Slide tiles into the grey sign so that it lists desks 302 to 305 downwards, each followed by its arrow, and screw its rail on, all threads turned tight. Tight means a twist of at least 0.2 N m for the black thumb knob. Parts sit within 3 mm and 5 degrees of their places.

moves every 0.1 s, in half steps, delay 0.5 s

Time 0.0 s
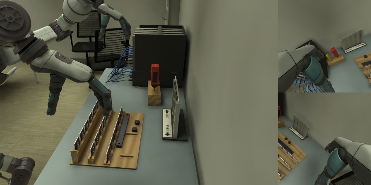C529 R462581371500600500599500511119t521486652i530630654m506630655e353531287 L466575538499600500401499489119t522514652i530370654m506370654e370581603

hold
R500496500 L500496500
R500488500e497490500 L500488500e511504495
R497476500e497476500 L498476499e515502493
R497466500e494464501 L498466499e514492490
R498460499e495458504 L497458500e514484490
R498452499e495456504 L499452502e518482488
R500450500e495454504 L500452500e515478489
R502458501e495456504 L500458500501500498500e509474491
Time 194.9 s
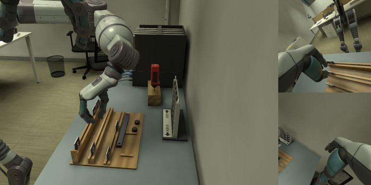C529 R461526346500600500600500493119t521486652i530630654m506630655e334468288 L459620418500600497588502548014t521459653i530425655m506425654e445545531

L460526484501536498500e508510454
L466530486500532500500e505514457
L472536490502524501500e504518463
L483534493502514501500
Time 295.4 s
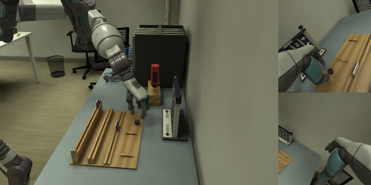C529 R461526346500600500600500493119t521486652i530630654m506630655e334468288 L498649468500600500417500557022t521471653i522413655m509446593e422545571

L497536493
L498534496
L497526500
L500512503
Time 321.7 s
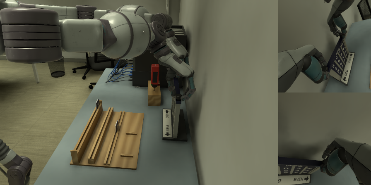C529 R541608442500600499593499464025t522536653i530581654m506582654e443533364 L544608496499600500420499559024t523464653i530419654m506420654e425553567

R499500494504432501500 L501498496501432498500m500499500
R500502497503436502500e494528481 L501498498501436498500i500499500m500499500
R501502498502436501500 L503500500503436500500
R500500500502436501500 L503500500503436500500t500501500e534498451
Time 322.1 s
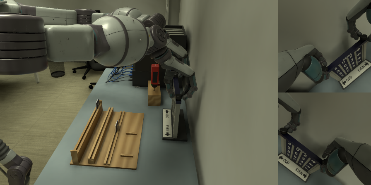C529 R541608442500600499598500518028t521534653i530582654m506582654e440534351 L544608496499600499400499508024t523464653i530419654m506420654e424559566

R501500498502438501500 L501500498502436501500
R501500498502438501500e505556531 L503498500502438501500t499501500
R501500498502440501500t500502500i500497500m500496500 L502498497503440500500t499498500i500503500m500503500
R500502497502442501500t500504500i500496500m500495500 L503500500503440500500t499496500i500504500m500505500
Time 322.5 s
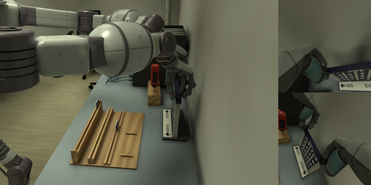C529 R540608441500600499578500562028t521534653i530582654m506582655e439540347 L544608496500600499408500461026t522465653i530419654m506418654e429560559

R500500500502456501500i500496500m500495500 L500500500502454501500
R499502502500478503500t500503500i500495500m500496500 L500498500502478501500t500500501i500504500m500504500
Rt500499500i499500500m500499500 Lt501499500i499501500m500499500
R499498502t500502499i499499499m500499499 Lt501495498i499503499m500500499
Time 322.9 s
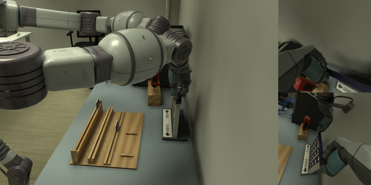C529 R540608441501600500543500590027t521534653i530582654m506581655e440550353 L545608496500600499435499424026t522465653i530419654m506419654e436561548

R500500500498518499500t501506499i500498499m500499499 L498500499502516501500t501493498m500500499e494492515
R502500501498544499500t501509498i500496499m500498499 L498500499502542501500t501492498i500505498m500503499
R499498502500562500500t501508498 L497498500500560500500i500506499
R498498503501566498500i500495499m501497499 L496498502498568499500t500492498
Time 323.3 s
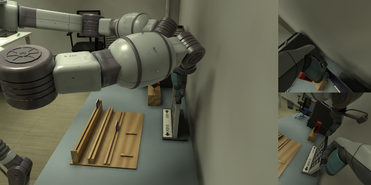C529 R540608441500600501523499597020t522537653i530577655m505576655e441553359 L545608496500600499452499412021t521464653i530422655m506423655e439562541

R499500504501566498500m501496499 L498498503498568499500i500506498e464494565
R500500503500564500500 L499498502498566499500t499493498
R500498503500564500500t501507499e497494490 L499498502498564499500i500506498
R500498503501566498500 L498498503497566500500e469488547
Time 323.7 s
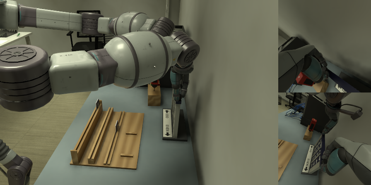C529 R541608441500600500543500590018t522538653i530577654m505576654e440551355 L545608496499600501436500424018t522461653i530422654m506423654e437560545

R500500503500570497500e505500513 L498498503499570502500e472480544
R500498503498572499500 L498498503498572499500
R500500503498572499500 L498500503497572500500
R502498504498572499500e516488553 L498498503497572500500
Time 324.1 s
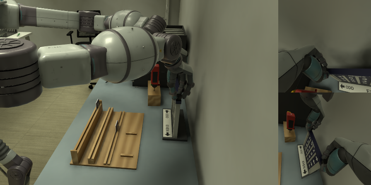C529 R541608441499600500584501555018t521538652i530576654m506576655e438545347 L545608496500600501405500468018t522461653i530423654m506424654e429560560

R502498504497572500500 L498498503497572500500
R502498501497570500500 L499500504497570500500t498493498m500503499
R502500501497570500500e518496576 L499500504497570500500
R502498501497572500500t503508498 L498500503499570502500
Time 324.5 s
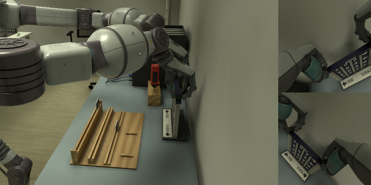C529 R541608441500600501599500512018t521538653i530576654m506576655e439545349 L544608496500600501401500513018t522461652i530423654m506424654e425557565

R502498501497574500500 L499500504499572502500
R503498502499576502500e511506603 L499500504499578502500
R502498501499580502500 L500500503502582501500
R502498501497564500500t501504499i500498499m500498499 L500500503502564501500t500497499i500503499m500502499
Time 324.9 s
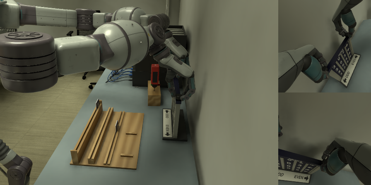C529 R541608442500600501589500455018t521538653i530575654m506576655e443544364 L544608496500600500425500566018t522461652i530423654m505423654e425559565

R499500502496532502500t499500500i500501500m500499500 L499500502500532503500t501500500i500501500m500501500
Rt499499500m500500499 L499500502t500501500i500499500m500499500
Rt500498500i500502500m500500499 Li500499500m500499500
R499500502t500498500i500502500m500500499 Lt499501500i500499500m500498500
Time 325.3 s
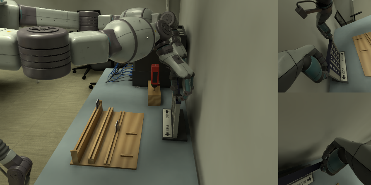C529 R542608441500600502552501414017t522538653i530575654m506577655e445545384 L544608496501600500472500596018t521460652i530423654m505423654e433560552

Rt500498500i500502500m500501500 Lt500502500i500499500
Rt500497500i500503500m500503500 L500500500i500498500m500498500
R499500502500488500500t500498500 L501500498500488500500i500498500m500498500e490496518
R499500502500466500500 L501500498500466500500
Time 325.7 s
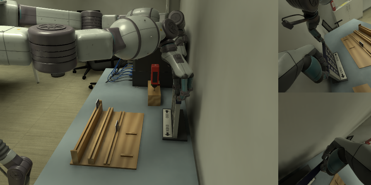C529 R542608441500600501539500408020t521537653i530576654m506578655e445546390 L544608497500600500486500599020t521462652i530422655m505422654e436559547

R498500499500446500500e499488421 L500498500500444500500t500501500m500498500
R496498499500434500500i500501500 L500498497500432497500
R496498499502428501500m500501500 L500496497500428497500t500501501
R496500499503426500500i500502501e487494408 L498498496500426497500e464488555
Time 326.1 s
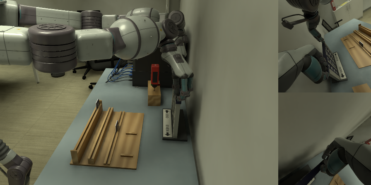C529 R542608442500600500542500409026t521534653i530579654m506581655e445546390 L544608497500600500483500599024t521464652i530419655m505420654e436559548

R498500499503428500500 L501500496497428498500t500501500m501500500
R498500499502428501500 L501500496497430498500e479506527
R497504498502428501500i499500500e485504428 L500502497500430497500i500499500e488526511
R498502499504428501500e483494434 L501502498501426498500t500501500
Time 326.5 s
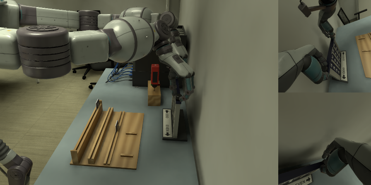C529 R541608442500600499578500437027t521534653i530580654m506582655e444544373 L544608497499600501441499581026t521464653i530419655m505418654e428560561

R500496497504426501500 L503496500501424498500
R498498496502426501500e485502455 L502496497501426498500
R498504496502430501500 L501502496501430498500
R501500498503432500500 L504500498501434498500
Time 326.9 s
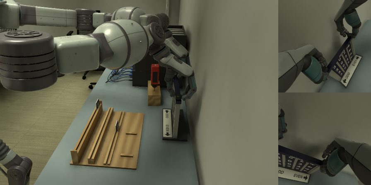C529 R541608442500600498598500479028t521534653i530582655m506582655e442543360 L544608496499600500411499546027t521465653i530419655m506418654e424558566

R502500497504434501500 L504498501501434498500
R500502497503434502500 L501500498503434500500
R500500497502436501500e503528520 L501500498502434501500e535500444
R501500498502436501500 L501500498502436501500
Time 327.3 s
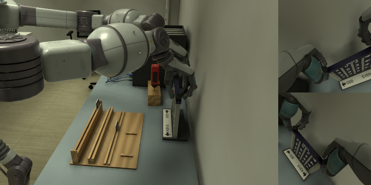C529 R540608442500600499592500538028t521534653i530582655m506582655e439544348 L544608496500600499401500486028t521466653i530418655m506418654e426561563

R501498498502438501500t500502501i500496500m500496500 L501498498502438501500t501498500i499503500m500503500
R498504499500440503500t500504501i500494500m500495500 L500502500502440501500t501496500i499505500m500505500
R500502500500454500500t500504500m500495500 L500500500502452501500i500505500e527496448
R500500503500476500500i500499500m500499500 L500500500503476502500i500505500m500505500
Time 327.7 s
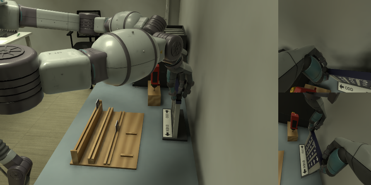C529 R540608441500600500564500577028t521534653i530582655m506582655e438550348 L545608496500600499419500442028t521466653i530418655m506418654e432563553

R500498500t500505498i500498499m500499499 Lt500501500i500501500m499500500
Rt500508498i500495498m500498499 Lt500497499i500503499m500500499
R500500500499514502500t501510497i500494498m500497499 L498500499500514500500t500495498i500503498m500500499
R502500501499540502500e491486457 L498500499500540500500t500497500i500502499
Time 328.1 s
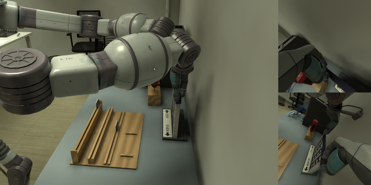C529 R540608441500600501527499596021t521536654i529577655m506578655e440554358 L545608496501600499450499414022t521463653i530422655m506422654e438563542

R500498503500560500500 L497500500500560500500i500503499m500501500
R499498502501568498500 L497498500500566500500t500497500i500503500m500502500
R500498503501566498500 L499498502498566499500t500496499i500504499e465492564
R500498503501564498500 L499500502498566499500t499494499i500505499
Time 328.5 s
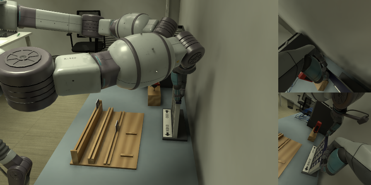C529 R540608441500600500525500597019t521537653i530576654m506577654e441554359 L545608496500600500451500413020t522463653i530422655m506423654e439562540

R500498503500564500500 L497500500497566500500t499494498
R502498504500566500500 L497500500497568500500t499492498i499505499e468492549
R503498502498570499500 L498500503497570500500m500502499e471482545
R502498501498572499500e510488527 L498500503498572499500i500507498m500503499
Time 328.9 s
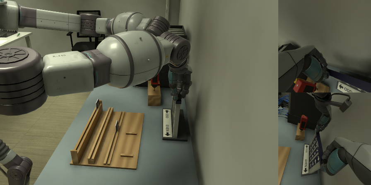C529 R540608441500600500568500574017t521538652i530576654m506577654e438549348 L545608496500600501416500446019t522462653i530423655m506424654e432562554

R503498502498574499500 L499500504498572499500i500507498
R502498501500574500500e514494549 L499500504499572502500
R503498502498574499500 L499500504499574502500
R503498500498574499500 L499500504497574500500
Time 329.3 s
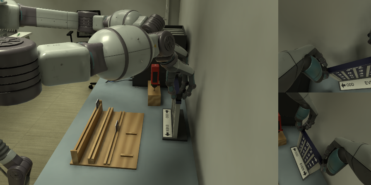C529 R541608442499600500592500539017t521538652i530575654m506577654e438544347 L544608495500600501401500486018t522461653i530423655m506423654e427561561

R502498501497572500500e518496576 L499500504497572500500
R503498500499572502500 L499502504499572502500
R503498500499574502500 L499502504499574502500
R503498500497578500500e510504605 L500502503499578502500
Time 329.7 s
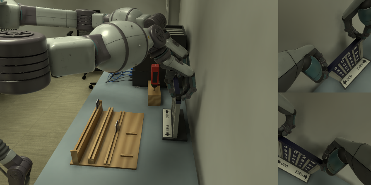C529 R541608442500600501598500480018t521538652i530575654m506577654e442542357 L544608496500600501411499545018t522462653i530424654m505424654e424559566

R503498500497582500500t502508499 L502502504500582503500
R502498501499562502500t501504499i500498499m500499499 L500500503500562503500t500497499i500503499m500501499
R500500500498528503500t500499500i500501500m500499500 L500502503500530503500t500501500i500501500m500501500
R497500500499492502500m500500499 L500500500502494501500i500499500m500499500e497494508
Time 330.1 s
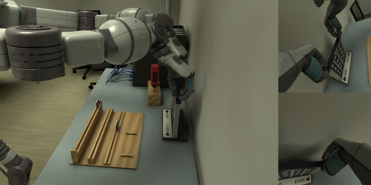C529 R542608442500600502574501432017t521538652i530575654m506577654e445543373 L544608496501600500446500584017t522461653i530424655m505424654e428562560

R496500502499464502500t500499500i500501500m500501500 L500500500502464501500m500499500e475502543
R496500502499444502500t500499500i500501500e498486426 L499500502500442500500t499501500i500499500m500498500
R496500502500432500500t500498500i500502500m500502500 L500500500498432499500t500502500i500498500m500498500
R497500500500426500500i500503500m500502500 L500500500498426499500t500504500i500497500m500496500
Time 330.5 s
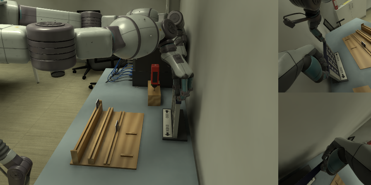C529 R542608442500600501539501408018t521538653i530575654m505578655e445544390 L544608496500600499486501599018t523462653i530423655m505424654e436560547

R496502499502426501500i500502500e487494410 L500498497500424497500t500502500i500497499m500497500
R497502500502428501500i500502500m500502500 L501498496500426497500m500499500e471498538
R498502499502428501500t500499500i500502500 L502496497500428497500e480520518
R497506498503426502500 L501502498498426499500m500499500
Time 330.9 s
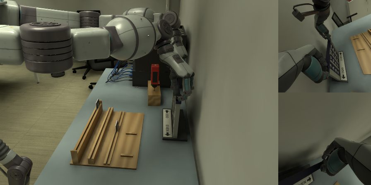C529 R542608442500600499565500424021t521537653i530577654m505579655e445543382 L544608496500600501457499590021t522463653i530421655m505422654e432561554

R498500499504424501500e482496431 L502500497500424497500
R497500498504422501500i500501501 L502498497501422498500t500501500
R498500496502426501500e487504459 L502498497501426498500
R501502496502432501500 L502496497501430498500
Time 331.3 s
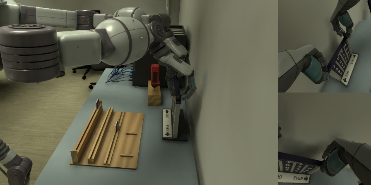C529 R541608442500600498597499475025t521535653i530580654m505582654e442541360 L544608496499600501413499549027t522465653i530418654m505419654e424562565

R501500498503434502500 L503498500501434498500
R500502497503434502500 L503502500500436500500
R501500498503436502500 L503500500502436501500
R501502498503436502500 L502498497503434500500e534498445
